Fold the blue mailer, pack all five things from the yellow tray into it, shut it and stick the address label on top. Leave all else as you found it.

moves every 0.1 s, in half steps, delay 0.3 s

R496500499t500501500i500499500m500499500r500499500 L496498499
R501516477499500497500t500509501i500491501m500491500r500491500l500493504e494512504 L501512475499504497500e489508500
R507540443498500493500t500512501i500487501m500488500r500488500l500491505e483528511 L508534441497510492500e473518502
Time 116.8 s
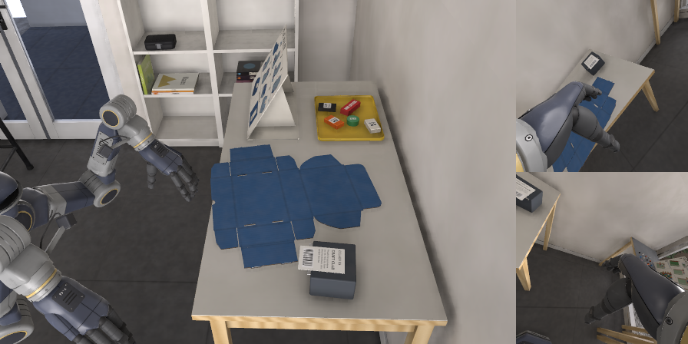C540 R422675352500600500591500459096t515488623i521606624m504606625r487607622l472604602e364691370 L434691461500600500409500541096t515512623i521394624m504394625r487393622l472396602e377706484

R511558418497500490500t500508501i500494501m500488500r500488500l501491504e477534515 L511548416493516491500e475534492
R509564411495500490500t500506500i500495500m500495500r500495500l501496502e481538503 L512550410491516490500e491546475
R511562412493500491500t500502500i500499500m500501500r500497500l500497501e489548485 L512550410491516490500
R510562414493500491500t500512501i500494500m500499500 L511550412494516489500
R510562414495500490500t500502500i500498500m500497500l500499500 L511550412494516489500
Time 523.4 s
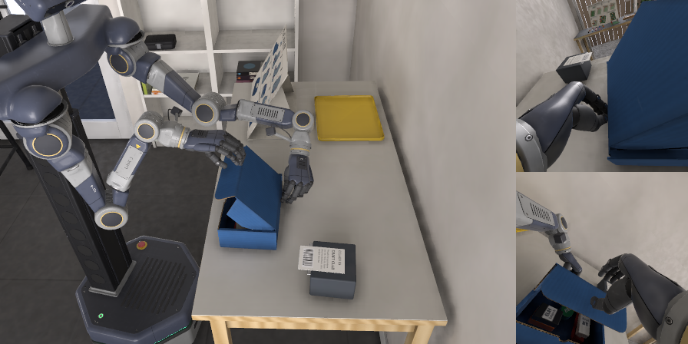C540 R475688484553585494584447490044t515517624i521576625m504576625r487577621l473578609e383721476 L511730490466592480481514597000t515459624i523450625m507450625r490459561l479460555e453684547

R501532502
R503530501t500501500
R503528498500500504500
R502530499500500509500
R497528499
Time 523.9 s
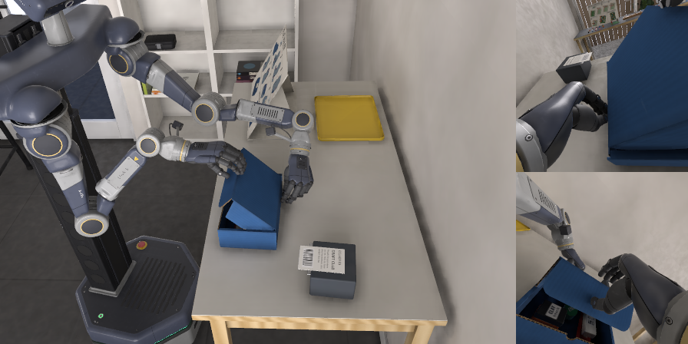C540 R475696485559581493580441491045t515517624i521576625m504576625r487577621l473578609e370723472 L511730490466592480481514597000t515459624i523450625m507450625r490459561l479460555e453684547

R491530500
R489530501t500502500
R489528501500500496500
R491528500501500493500
R492530502500500491500
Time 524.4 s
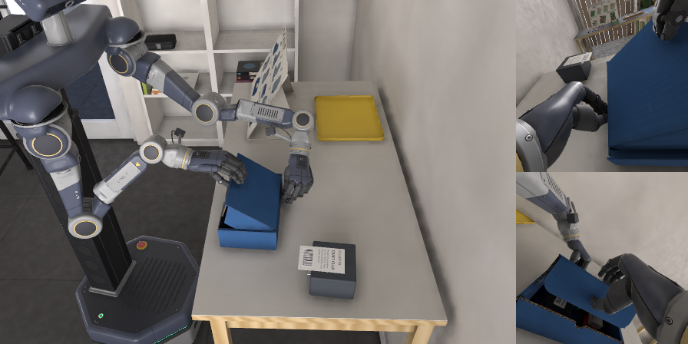C540 R474704485555583493583444490044t515517624i521576625m504576625r487577621l473578609e366723471 L511730490466592480481514597000t515459624i523450625m507450625r490459561l479460555e453684547

R492530502499500503500
R497528502501500513500
R500516500501500511500
hold
hold
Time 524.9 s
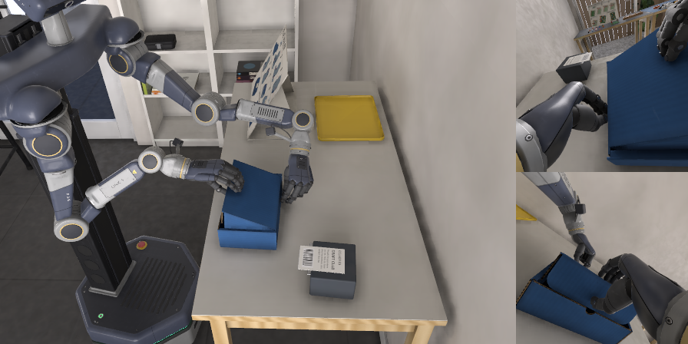C540 R472712485556583493582444491044t515517624i521576625m504576625r487577621l473578609e357723468 L511730490466592480481514597000t515459624i523450625m507450625r490459561l479460555e453684547

R498500501
R498502501501500502500t500503499i499499500
R496508500502500512500t500504499
R491512500502500524500m501499500
R485514502503500526500
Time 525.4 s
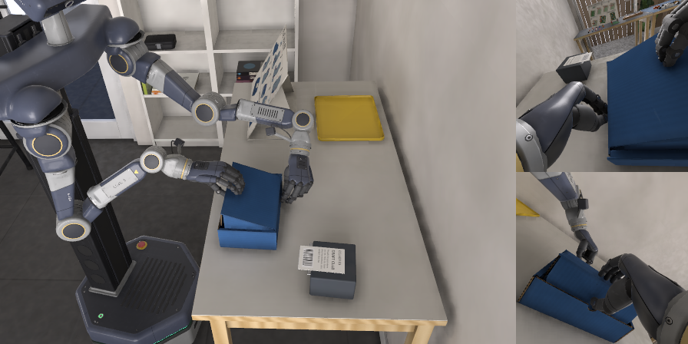C540 R472714485553584494584447490046t515516625i521577625m504577625r487577621l473578609e358723468 L511730490466592480481514597000t515459624i523450625m507450625r490459561l479460555e453684547

R477514504503500521500t500500501
R475514505502500520500t500498501i501498500m500497500
R479518503503500519500i501499500
R485522502503500517500m500496499
R489524501501500513500i500501500
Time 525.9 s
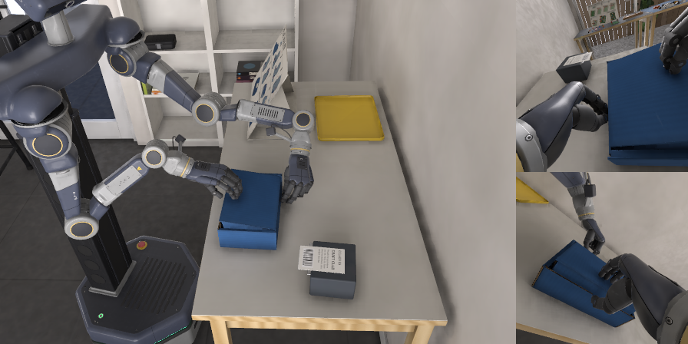C540 R468717485536593496592463489043t515519624i520576625m505578626r487577621l473578609e363723470 L511730490466592480481514597000t515459624i523450625m507450625r490459561l479460555e453684547

R494516501
R496502500m499498500
R493488499
R492468498
R494448497m500499500
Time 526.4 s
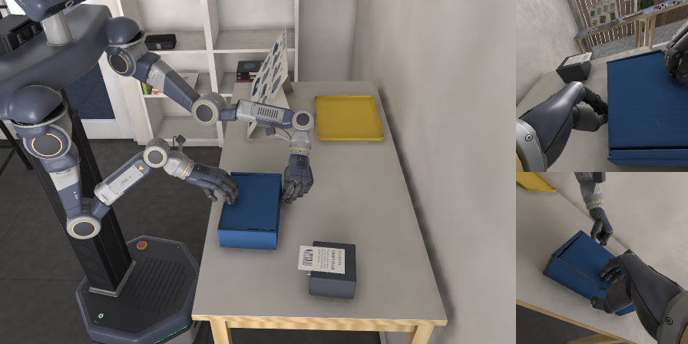C540 R465721486526596497596473489044t515518625i521576625m504577625r487577621l473578609e365723470 L511730490466592480481514597000t515459624i523450625m507450625r490459561l479460555e453684547

R492444498m500501500
R493464499m500502500
hold
hold
hold
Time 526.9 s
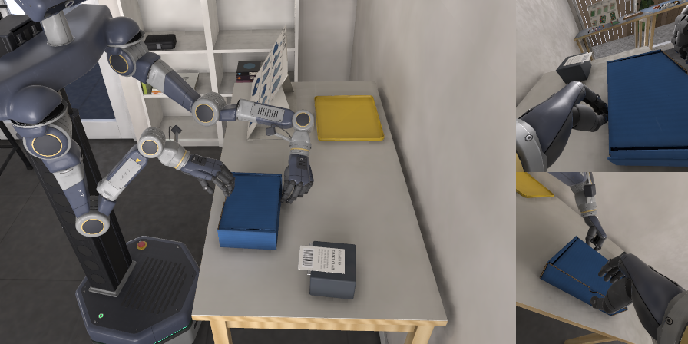C540 R463711485526596497596474489043t515518625i521576625m504575625r487577621l473578609e370723472 L511730490466592480481514597000t515459624i523450625m507450625r490459561l479460555e453684547

Rt500499500i500501500m500499500
Rt500493501i499509502m501491497r500494498l500499500
Rt500482501i497519501m501475480r501478488l502484497
Rt500475499i495521499m502470460r502467468l506465482
Rt500478497i495519496m502480461r502473453l506463460
Ri497511497m501493476r501487464l502480458
Rm500499489r501497483l501497473
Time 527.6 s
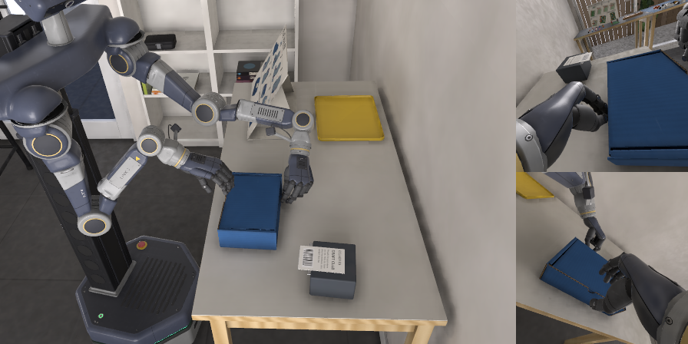C540 R463711485526597497596474489050t515510626i520587627m504563618r488567617l473573609e372723472 L511730490466592480481514597000t515459624i523450625m507450625r490459561l479460555e453684547

Rm500500494r500500496l500501492
Rr500500498l501500498
Rr500501496l500500497
Rl501500498
Rr500500498l500500499
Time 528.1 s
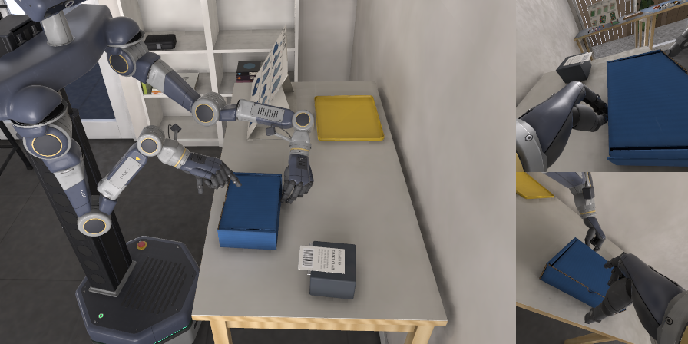C540 R463711485526597497596474489072t515488623i515606624m506544576r490539571l479539562e372723472 L511730490466592480481514597000t515459624i523450625m507450625r490459561l479460555e453684547

Rr500500499
R508494477500498496500t500513502i500487502 L503490505
R525488438500494488500t500517502i500483502 L513476511
R536484412501490481500t500515501i500485501 L517458518
R541482404502488478500t500510500i500489500 L513440527
R541482404499488478500t500510500i500489500 L504430537501500497500
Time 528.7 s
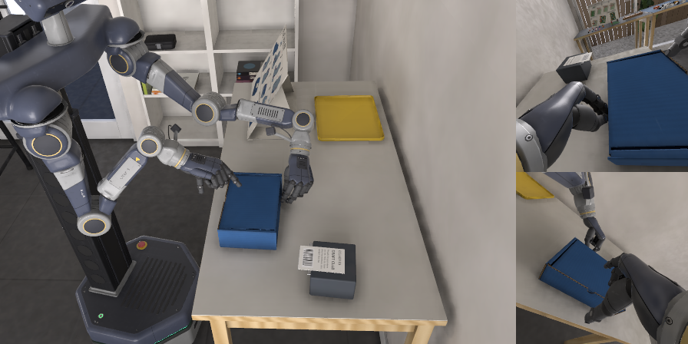C540 R464711483527596497596473489067t515491624i515602625m506544575r490540567l479539560e372723472 L511729490466592480481514597000t515459624i523450625m507450625r490459561l479460555e454684548

R541480404499488478500t500513500i500489500 L495430541502500495500
R538482408500488479500i500489500 L481444540504498491500
R537482411500490479500t500509500i500488500 L467462539506498483500
R537482411500490479500t500509500i500494500e551490488 L453478540508498477500
R538482408502490478500t501501500 L445486542508498473500
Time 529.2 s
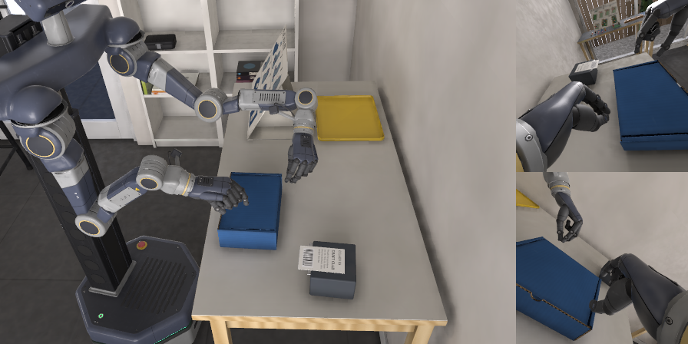C540 R476706458544590501590456499033t515513625i515579626m506544575r490540566l479539560e375723471 L514714498468593480481514597000t515459624i523450625m507450625r490459561l479460555e455682550

R538482408501488477500t500504499i500492499m500500499r500500499l500501499 L441490542509498470500
R539484405499490478500t500501499i500498499 L441490542509498470500
R533484420499492482500t500507499i500495499 L449492535507498476500
R518490458t500501500i499502500 L471496518505498488500
R504496491498498497500t500501500i500498500
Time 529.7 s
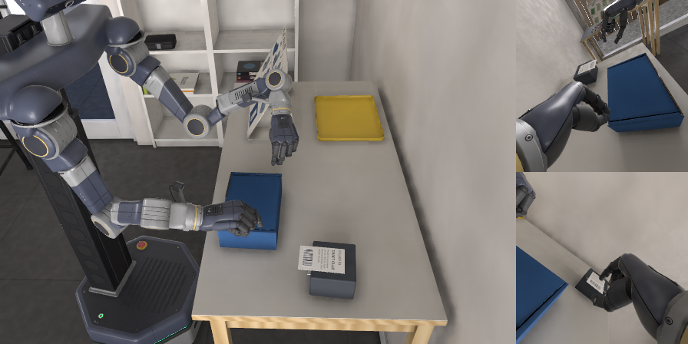C540 R488701433560579508579439508018t515522625i515568626m506543574r490540566l479539560e389719466 L504708509491599486481512597000t515459624i523450625m507450625r490459561l479460555e442700552

Ri500502500 L498500501
R497500504
Rm500500501
hold
R497498504
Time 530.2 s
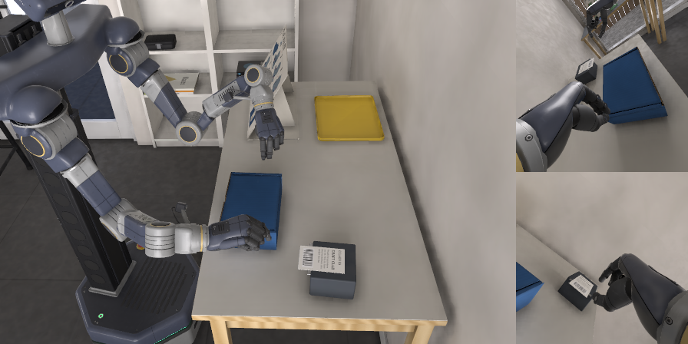C540 R493699422566574510573433512013t515526624i516565625m506543574r490540566l478540559e396716461 L497707514502599490480511597000t515459624i523450625m507450625r490459561l479460555e436706554

hold
hold
hold
R520536507502500487500
R541574512505500472500
R548592512505500468500
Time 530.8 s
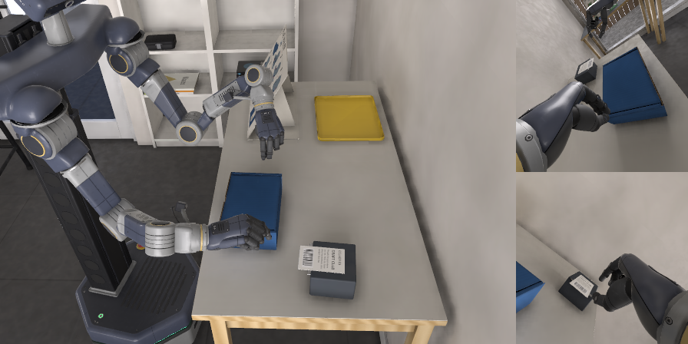C540 R493699422566574510573433511014t515526624i516567625m506543575r490540566l478540559e396716461 L497707514502599490480511597000t515459624i523450625m507450625r490459561l479460555e436706554

R548586508503502469500
R551566510504502477500
R551542510502502487500
R544518510
R536504507499500498500
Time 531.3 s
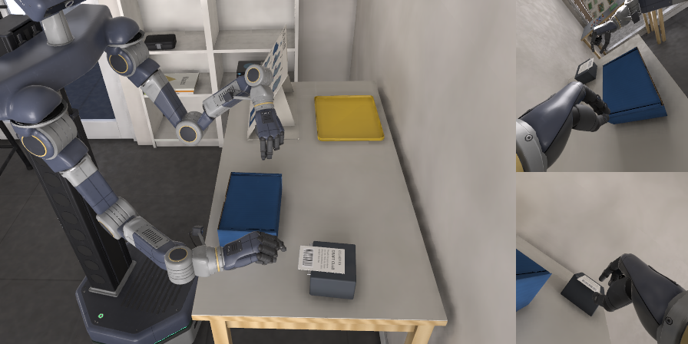C540 R504716425581558513557418509014t515526624i516567625m506543575r490540566l478540559e393718465 L497707514502599490480511597000t515459624i523450625m507450625r490459561l479460555e436706554

R531498506
R528498505
R516498505
R504498503
hold
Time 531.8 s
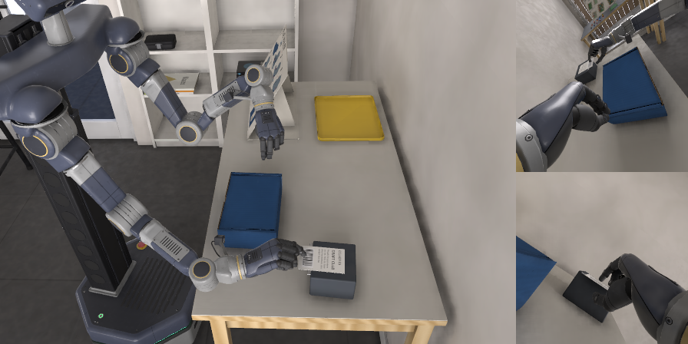C540 R516722427584553513552415508014t515526624i516567625m506543575r490540566l478540559e401714463 L497707514502599490480511597000t515459624i523450625m507450625r490459561l479460555e436706554

hold
hold
hold
R497496499
hold
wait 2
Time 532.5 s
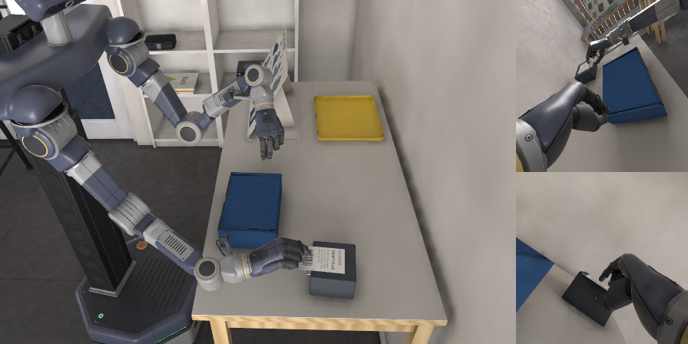C540 R518722427584553513552415508014t515526624i516567625m506543575r490540566l478540559e402713463 L497707514502599490480511597000t515459624i523450625m507450625r490459561l479460555e436706554

Rt500504500i500497500
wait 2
Rt500503500i500497500
Rt500503500
Ri500497500
Rt500503500i500497500
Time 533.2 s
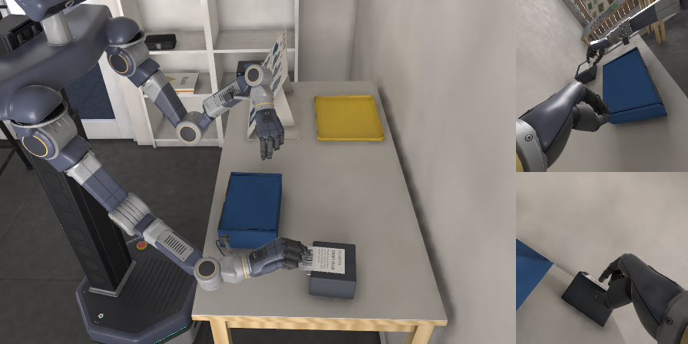C540 R518722427584553513552415508009t515530624i516564625m506543575r490540566l478540559e402713463 L497707514502599490480511597000t515459624i523450625m507450625r490459561l479460555e436706554

Rt500503500i500497500
Rt500503500i500496500
Rt500503500
Rt499503500i500496500
Rt500503500i500501500
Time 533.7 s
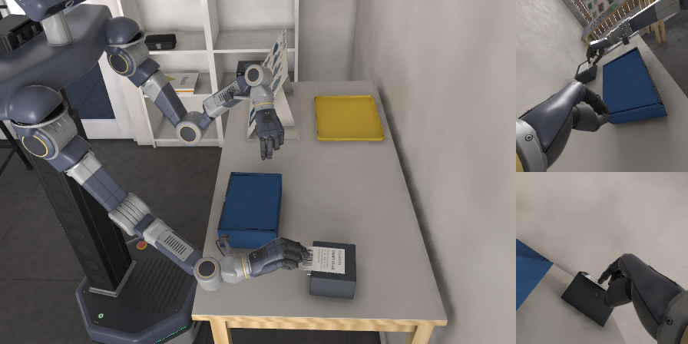C540 R518722427584553513552415508002t515535624i516560625m506543575r490540566l478540559e402713463 L497707514502599490480511597000t515459624i523450625m507450625r490459561l479460555e436706554

Rt500503500
Rt500503500
Rt500503500
Rt500503500
Rt500501500i500498500
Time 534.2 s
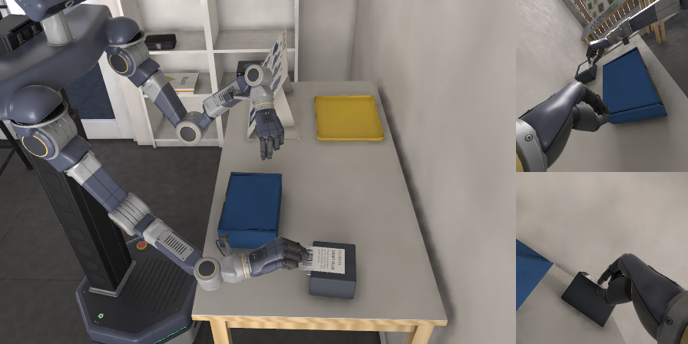C540 R518722427584553513552415508000t515539624i516559625m506544575r490540566l478540559e402713463 L497707514502599490480511597000t515459624i523450625m507450625r490459561l479460555e436706554

Rt501504498i501494498m500500498r500500499l501500499
Rt501508497i502490497m500500497r500500497l501500497
Rt501509496i502490496m500500497
Rm500500497r500500497l500500498
Rt500507498i501490497m500500497r500500497l500500498
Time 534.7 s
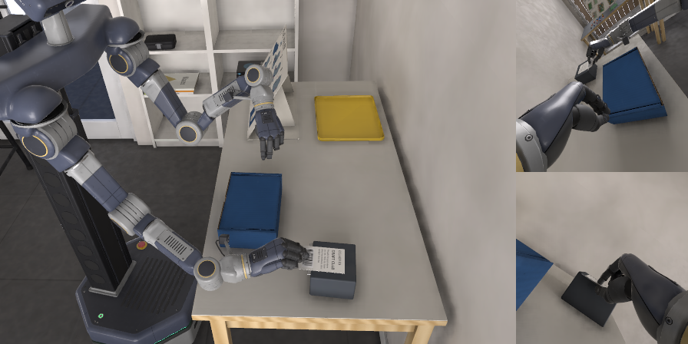C540 R518721427584553513552415508000t515542624i516558625m506544574r490540565l479540558e402713463 L497707514502599490480511597000t515459624i523450625m507450625r490459561l479460555e436706554

Rt500506498m500500497l501501498
Rm500500497r500500497l501501498
Rm500500497l500501498
Rm500500497r500501497l500500498
hold
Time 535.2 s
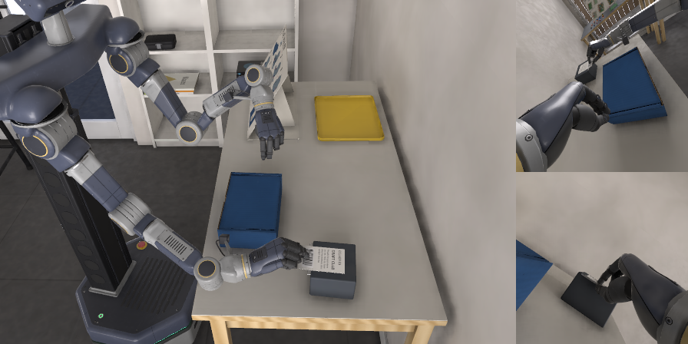C540 R518721427584553513552415508000t515543623i516558625m506544569r490540561l479540555e402713463 L497707514502599490480511597000t515459624i523450625m507450625r490459561l479460555e436706554

Rm500500497l500501498
R498500501
R498498501m500501498r500501499
R498486501
R498468501
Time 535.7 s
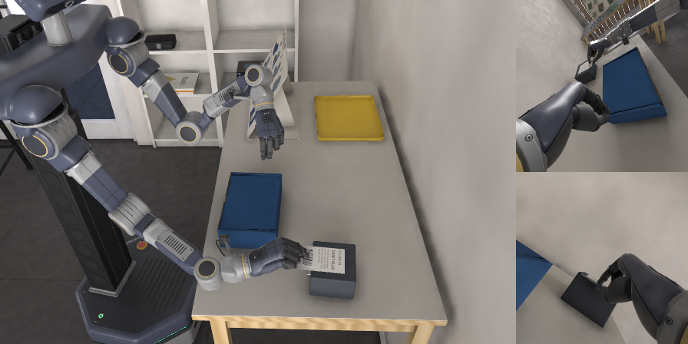C540 R518721427584553513552415508000t515543623i516557625m506544565r490541557l478541552e402713463 L497707514502599490480511597000t515459624i523450625m507450625r490459561l479460555e436706554

R498454501t501507498m500500499r499501499
R497448502
R497448502r500501499
R498450501i501492497
R497450499t501507497r500501500 L498500501
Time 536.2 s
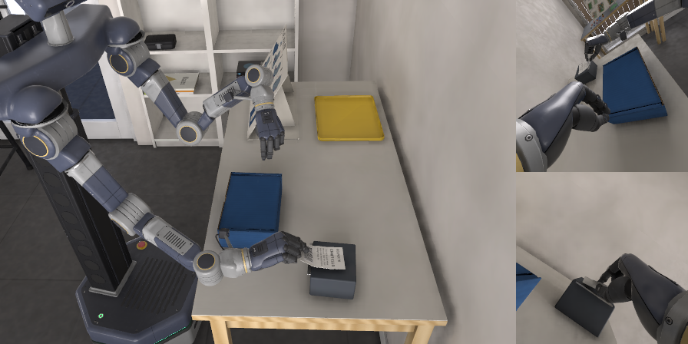C540 R518715427584553513552415508000t515544623i516555625m506545563r490542556l478542551e402713463 L498707514502599490480511597000t515459624i523450625m507450625r490459561l479460555e436706554

R498452501
R498452501
R498450501
R498462501
R498482501
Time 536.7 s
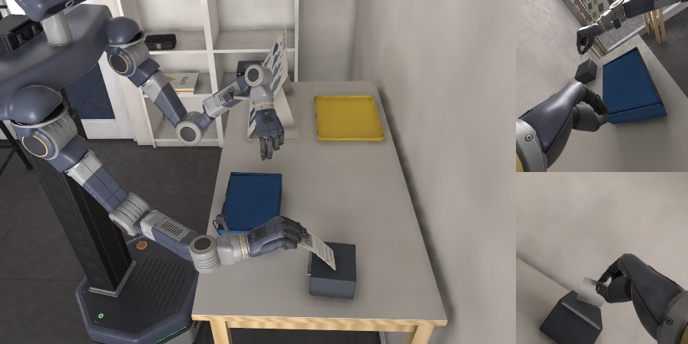C540 R518702427584553513553415508000t515544623i516555625m506545562r490543556l478542551e403713462 L497707514502599490480511597000t515459624i523450625m507450625r490459561l479460555e436706554

hold
hold
R473496538
R447492577500498500500
R437492592499498503500
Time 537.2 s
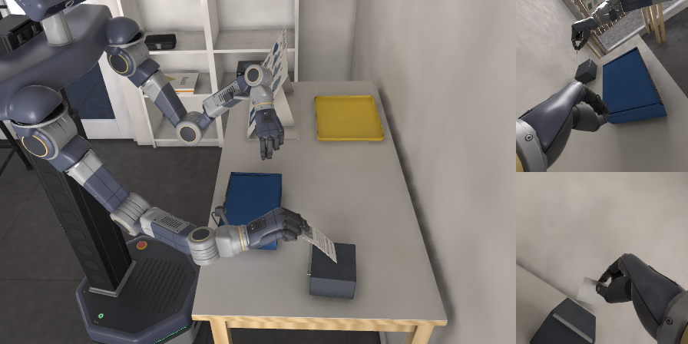C540 R518696427584553513552415508000t515544623i516555625m506545562r490543556l478542551e404712461 L497707514502599490480511597000t515459624i523450625m507450625r490459561l479460555e436706554

R438492591
R442494589
R441494588500498500500
R441494588501496502500
R440494590499496503500
